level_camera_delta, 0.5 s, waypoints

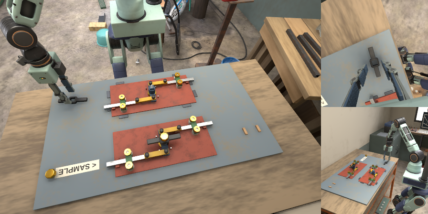R -378 552 395, 0 100 0, -8 0 100, 51. Base. Camera 615, 2 85 52, 100 -2 0

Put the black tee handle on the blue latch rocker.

R499525499500500500501 B500500500
